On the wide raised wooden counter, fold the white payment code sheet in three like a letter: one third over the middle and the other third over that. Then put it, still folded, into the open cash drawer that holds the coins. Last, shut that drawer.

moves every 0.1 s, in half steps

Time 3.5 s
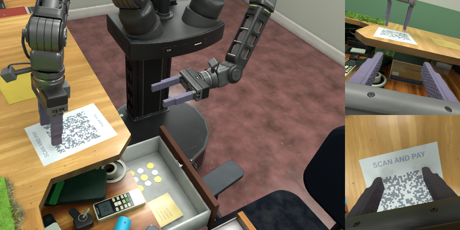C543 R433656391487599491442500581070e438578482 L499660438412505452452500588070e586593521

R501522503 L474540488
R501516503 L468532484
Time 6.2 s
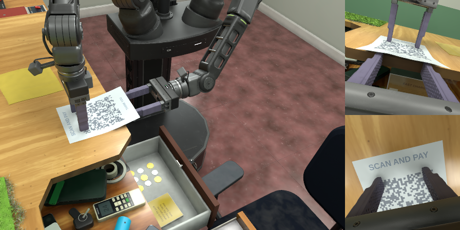C543 R447660410500600500453500588070e437568491 L476658425412505452452500588070e570600514

L479438491
L473444487
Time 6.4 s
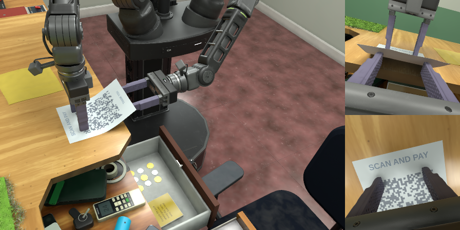C543 R447660410500600500453500588070e437568491 L473651424412505452452500588070e569597515

L468452484
L464464482
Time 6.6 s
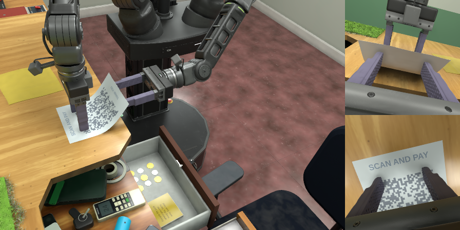C543 R447660410500600500453500588070e437568491 L470646422412505452452500588070e567595515

L461476482
L463490483
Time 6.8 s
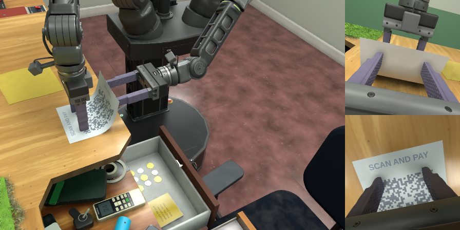C543 R447660410500600500453500588070e437568491 L465643420412505452452500588070e563596514

L468504484
L482516491
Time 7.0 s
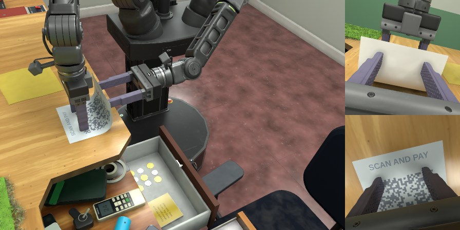C543 R447660410500600500453500588070e437568491 L461644418412505452452500588070e560598513

L497524501
L508524505
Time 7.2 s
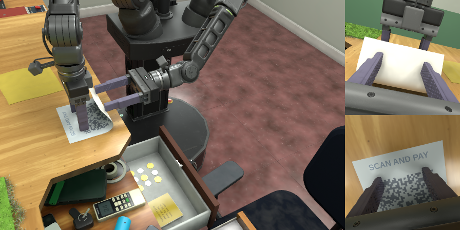C543 R447660410500600500453500588070e437568491 L461646417412505452452500588070e559600512

L512522508
L511518509
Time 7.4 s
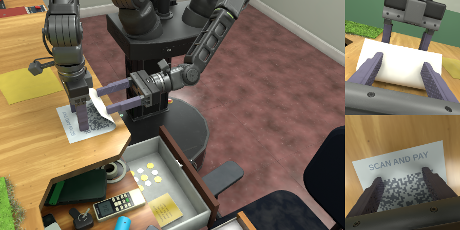C543 R447660410500600500453500588070e437568491 L462649418412505452452500588070e560601512

L507516507
L497512501
